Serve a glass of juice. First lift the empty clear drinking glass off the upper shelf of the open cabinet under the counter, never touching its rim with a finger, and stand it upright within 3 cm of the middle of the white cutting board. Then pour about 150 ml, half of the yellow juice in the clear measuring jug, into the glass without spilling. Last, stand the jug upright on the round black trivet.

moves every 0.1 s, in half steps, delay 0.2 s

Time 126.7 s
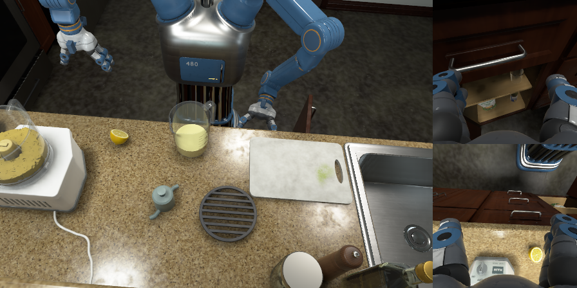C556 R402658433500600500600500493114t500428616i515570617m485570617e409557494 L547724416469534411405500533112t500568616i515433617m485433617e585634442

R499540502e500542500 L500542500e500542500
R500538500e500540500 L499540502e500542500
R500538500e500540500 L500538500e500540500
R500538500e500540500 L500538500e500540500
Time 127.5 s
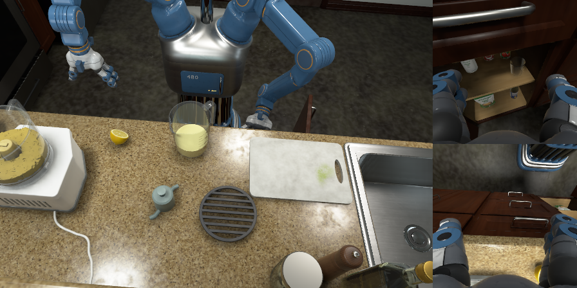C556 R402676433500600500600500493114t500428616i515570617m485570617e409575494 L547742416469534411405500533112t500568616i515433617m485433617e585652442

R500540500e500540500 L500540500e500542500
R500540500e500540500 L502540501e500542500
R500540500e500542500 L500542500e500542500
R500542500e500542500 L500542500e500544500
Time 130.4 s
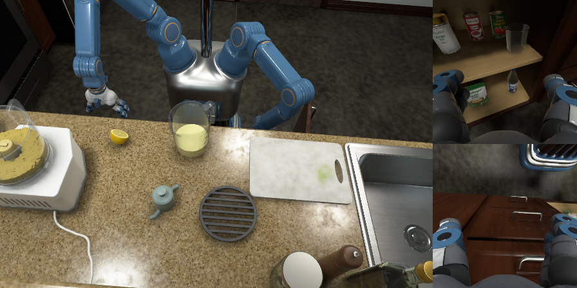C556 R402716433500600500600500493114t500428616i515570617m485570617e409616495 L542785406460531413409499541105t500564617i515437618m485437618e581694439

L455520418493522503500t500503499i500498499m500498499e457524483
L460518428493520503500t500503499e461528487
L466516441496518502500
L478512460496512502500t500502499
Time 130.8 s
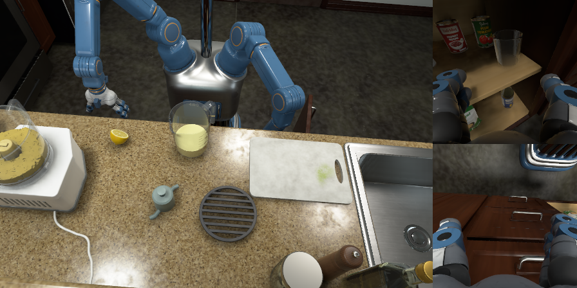C556 R402716433500600500600500493114t500428616i515570617m485570617e409616495 L532789388446525420417500556100t500561617i515439618m485439618e572700435

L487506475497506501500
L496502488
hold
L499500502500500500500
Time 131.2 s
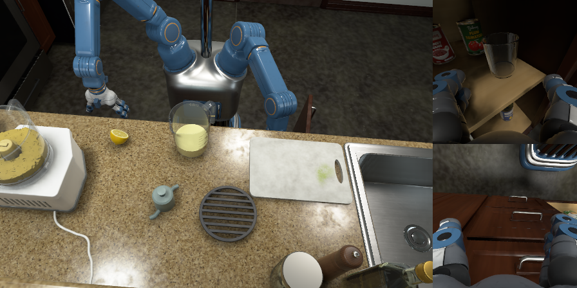C556 R402716433500600500600500493114t500428616i515570617m485570617e409616495 L528791380439522424422500562104t500564616i515438618m485438618e568703435

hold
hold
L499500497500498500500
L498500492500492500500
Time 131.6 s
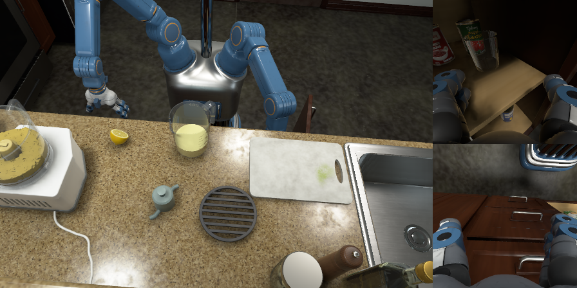C556 R402716433500600500600500493114t500428616i515570617m485570617e409616495 L528791380439522424422500563104t500564616i515438618m485438618e568703434

L493500484500486500500
L491500476500480500500
L488500469500472500500
L486500465500468500500
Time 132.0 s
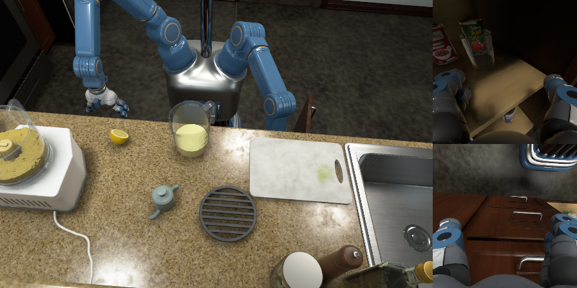C556 R402716433500600500600500493114t500428616i515570617m485570617e409616495 L527791377445522420418500557104t500564616i515438618m485438618e567704434

L487502468500472500500
L489500472500476500500
L493500481500482500500
L495500490500490500500
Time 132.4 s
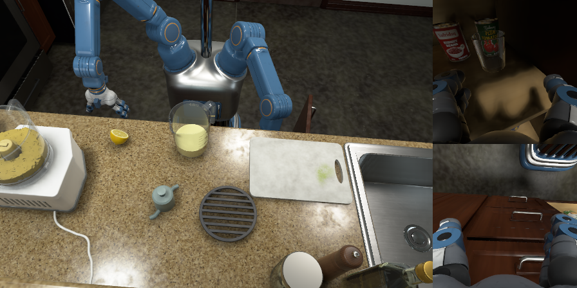C556 R402716433500600500600500493114t500428616i515570617m485570617e409616495 L524792370463522410407500538104t500564616i515438618m485438618e563706434

L499500494500494500500
hold
hold
L500500493
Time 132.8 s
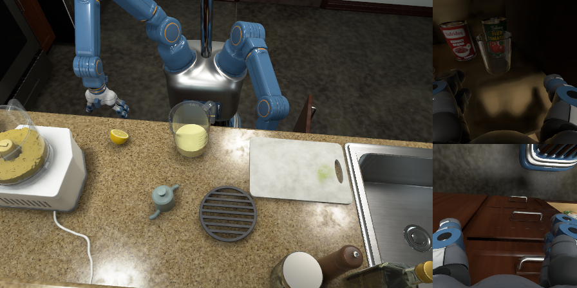C556 R402716433500600500600500493114t500428616i515570617m485570617e409616495 L523792368470522407405500531104t500564616i515438618m485438618e562707433

L497500482500498500500
L493504465500494500500
L490506451500492500500
L488508443500490500500
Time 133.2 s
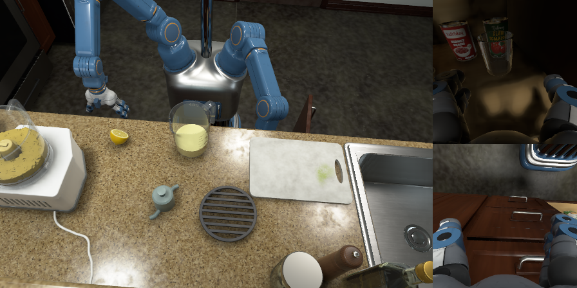C556 R402716433500600500600500493114t500428616i515570617m485570617e409616495 L523792365471522407404500530104t500564616i515438618m485438618e560709433

L490508440500488500500
L491508438500488500500
L490508440500490500500t500498500i500502500m500502500
L490510444
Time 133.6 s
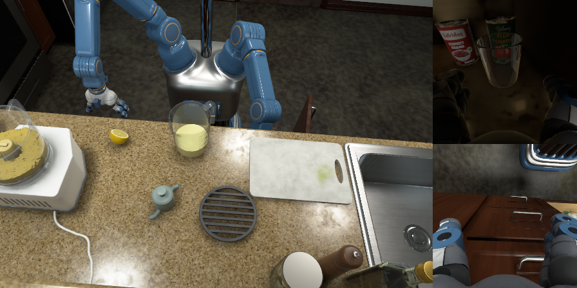C556 R402716433500600500600500493114t500428616i515570617m485570617e409616495 L521794352478522405402500522104t500564616i515438618m485438618e553715434

L490510451502496501500
L493506465t500497500i500502500m500502500
L497504479t500499500i500500499m500500499
hold
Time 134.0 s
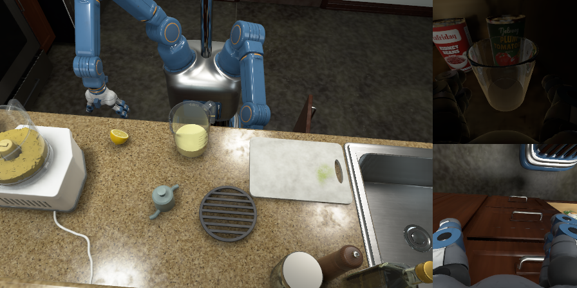C556 R402716433500600500600500493114t500428616i515570617m485570617e409616495 L519796341482522404402499518100t500562616i515439618m485439618e545723437

Lt500501500i500499500m500499500
L500498500
Lt500498500i500504500m500504500
Lt500492500i500510500m500510500
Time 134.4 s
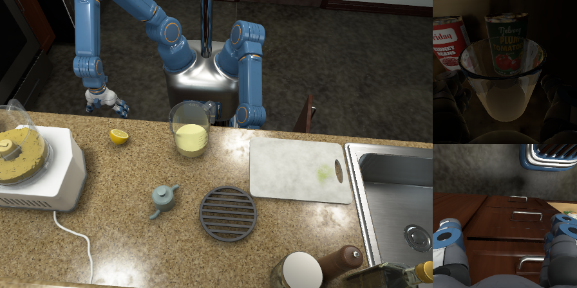C556 R402716433500600500600500493114t500428616i515570617m485570617e409616495 L518797339483523404402499518100t500562616i515439617m485439617e543724437

Lt500489500i500512500m500512500
Lt500489500i500512500m500512500
Lt500489500i500512500m500512500
Lt500489500i500512500m500512500
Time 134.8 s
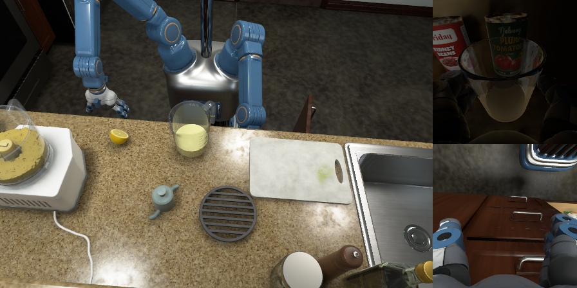C556 R402716433500600500600500493114t500428616i515570617m485570617e409616495 L518797339483523404402499518080t500553616i515450617m485450617e543724437

Lt500489500m500512500
Lt500498500i500502500m500502500
Lt500490498i500508499m500507499
Lt500482496i500514497m500513497
Lt500480495i500517497m500516497
Lt500479495i500518497m500518497
hold
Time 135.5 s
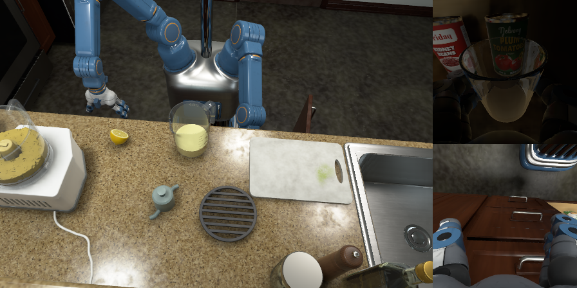C556 R402716433500600500600500493114t500428616i515570617m485570617e409616495 L518797339483523404402500518067t500545616i515456617m485457617e543724437

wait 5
L502488501
L503476507
L512470519
L522472537
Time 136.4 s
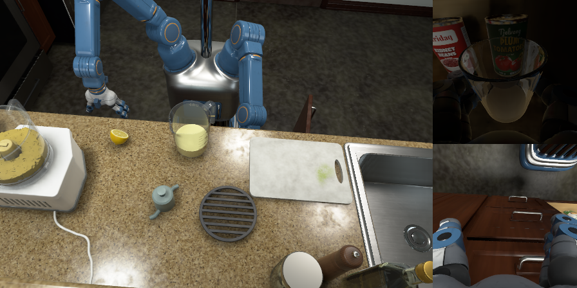C556 R402716433500600500600500493114t500428616i515570617m485570617e409616495 L519795339483523404402499518067t500545616i515455617m484457618e545721436

L537480558e549446486
L550488576501498498500e555452492
L556492584
L557492587500498500500
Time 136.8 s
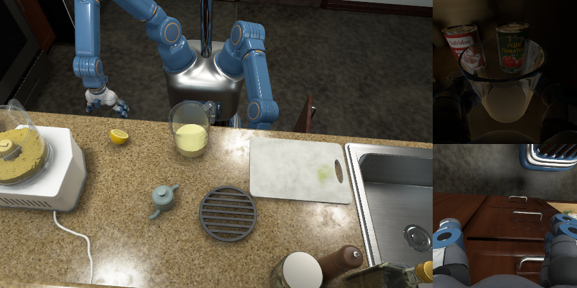C556 R402716433500600500600500493114t500428616i515570617m485570617e409616495 L526790351483523404401500517067t500545616i515455617m484457618e556709433

L557492587500498500500
L556492589
L557490587501498498500
L555486586
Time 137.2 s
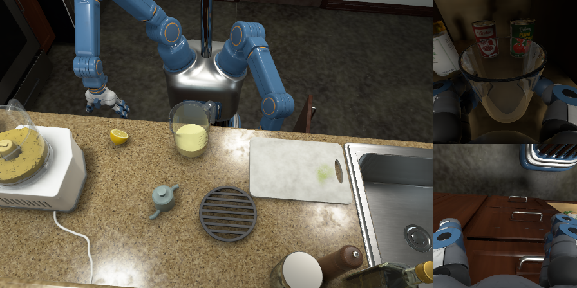C556 R402716433500600500600500493114t500428616i515570617m485570617e409616495 L538789371485524404401500515067t500545616i515455617m484457618e569703435

L557484587503500499500e546476517
L556482589504500500500e543474517
L554480588504498500500
L555478586503498499500
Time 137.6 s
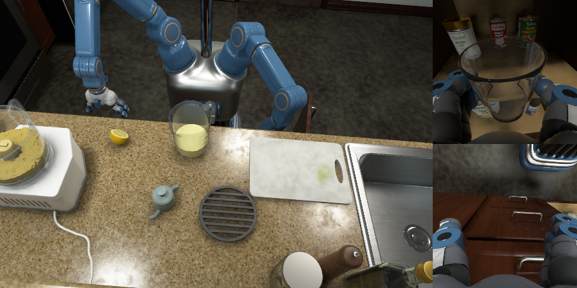C556 R402716433500600500600500493114t500428616i515570617m485570617e409616495 L550786390486527405401500514067t500545616i515455617m484457618e580697439

L555478586503498499500
L553478585506498499500
L549480577
L541484563503500499500e526484519
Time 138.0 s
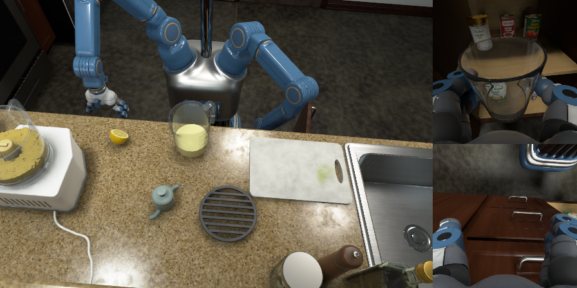C556 R402716433500600500600500493114t500428616i515570617m485570617e409616495 L562781408488530405401500513066t500545616i515455617m484457618e590692445

L528490546
L516492527502500501500i501519496m501517496
L509496512
hold
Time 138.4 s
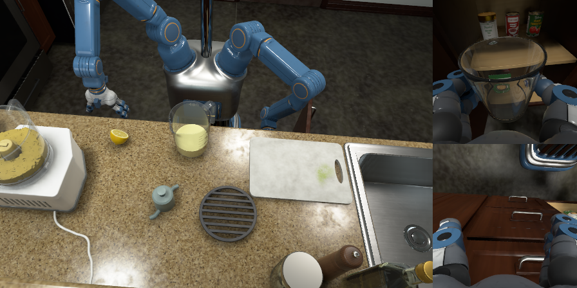C556 R402716433500600500600500493114t500428616i515570617m485570617e409616495 L568779419488532406401500513066t500545616i515455617m484457618e594690448

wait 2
L499498502
hold
R500494500 L500494500
R500486500e502488501 L500486500e500486500
R500478500e500476500 L500476500e500478500
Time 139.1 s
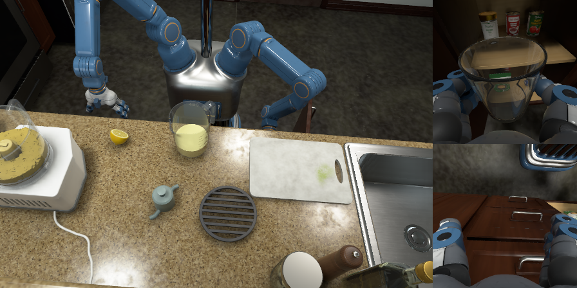C556 R402716433500600500600500493114t500428616i515570617m485570617e409616495 L568778419488532406401500512066t500545616i515456617m484457617e595689448

R499470502e498466499 L500466500e500468500
R501462503e498460499 L499460502e500462500
R502454501e502456501 L499454502e500456500
R500448500e504456505 L500448500e502448501
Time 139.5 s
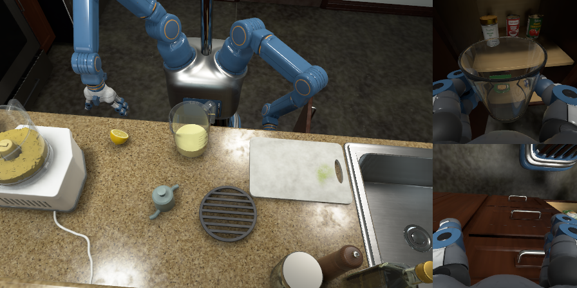C556 R402710433500600500600500493114t500428616i515570617m485570617e409609495 L568773419488532406401500512066t500545616i515456617m484457617e595682448

R500450500e504458505 L500448500e502450501
R499458502e500460500 L500456500e500458500
R500458500e500458500 L502458501e500460500
R500458500e500458500 L502456501e500458500
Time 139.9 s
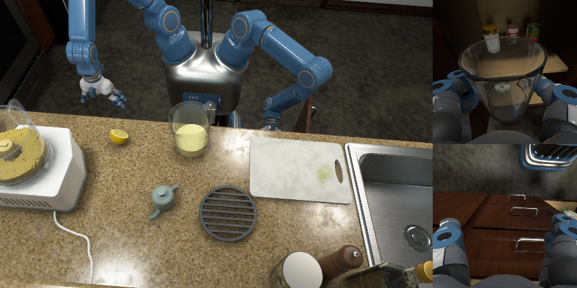C556 R402699433500600500600500493114t500428616i515570617m485570617e410600496 L568762419488532406401500512066t500545616i515456617m484457617e595672448

R500460500e498460499 L500458500e500460500
R499460502e500460500 L500458500e500460500
R500460500e500460500 L499460502e500460500
R500458500e500458500 L499456502e500458500
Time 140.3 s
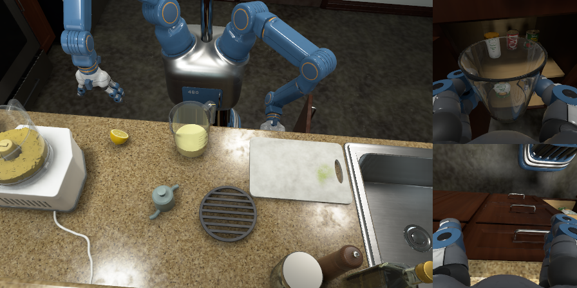C556 R402691433500600500600500493114t500428616i515570617m485570617e410591496 L568753419488532406401500512066t500545616i515456617m484457617e595663448

R499460502e500458500 L500458500e500460500
R499458502e500458500 L500456500e500458500
R502458501e500458500 L500458500e500460500
R500456500e500458500 L502456501e500458500
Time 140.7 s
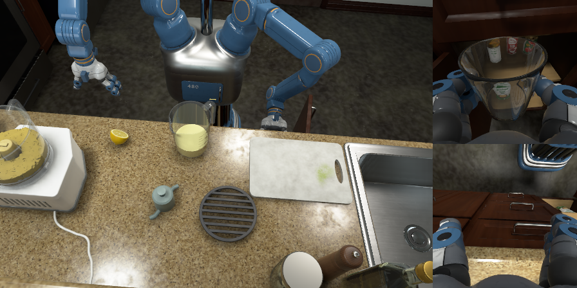C556 R402682433500600500600500493114t500428616i515570617m485570617e410582496 L568744419488532406401500512066t500545616i515456617m484457617e595654448

R500458500e500458500 L501456503e500458500
R500460500e498460499 L499458502e500460500
R500460500e498460499 L500460500i502518496m502517496e500460500
R499458502e502458501 L500456500e502458501
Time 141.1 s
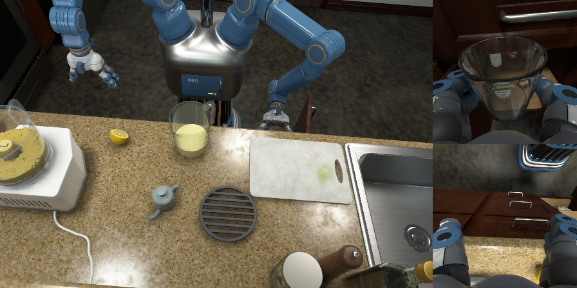C556 R402672433500600500600500493114t500428616i515570617m485570617e410572496 L568735419488532406401500512066t500545616i515456617m484457617e595645448

R499458502e502458501 L500456500e502458501
R502460501e500460500 L499460502e500462500
R502462501e498460499 L500460500e500462500
R500458500e500458500 L500456500e500458500
